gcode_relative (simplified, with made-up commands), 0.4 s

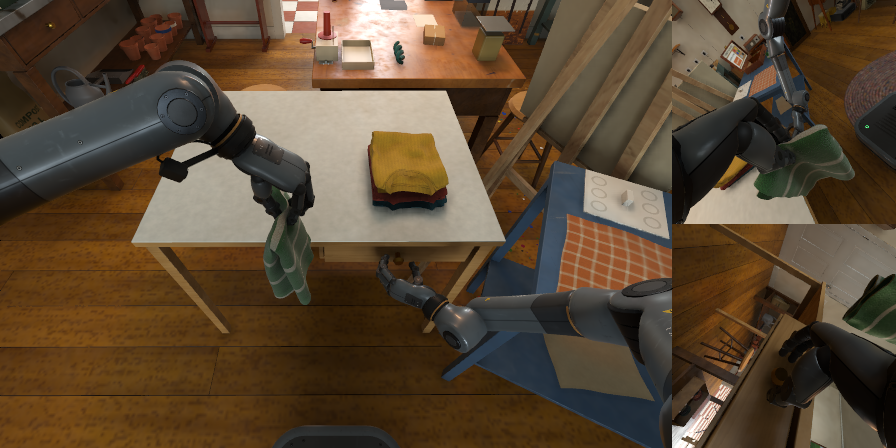R 556 -166 664, 98 -1 -21, 1 100 0, 53, tips 17 12 124, 27 82 125, 6 82 124, -16 82 121. L 472 79 988, -1 0 -100, 10 99 0, 5, tips 16 -31 124, 24 -53 125, 6 -54 125, -13 -48 121. Base. Head 0 52. Camera 149 0 1389, 60 0 -80, 0 -100 0

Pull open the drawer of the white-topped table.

T1 G91 G1 X9.1 Y0.5 Z0.2 A0.0 B0.0 C-0.5 S53.4
T2 G91 G1 X0.0 Y0.0 Z0.0 A0.0 B0.0 C0.0 S0.0
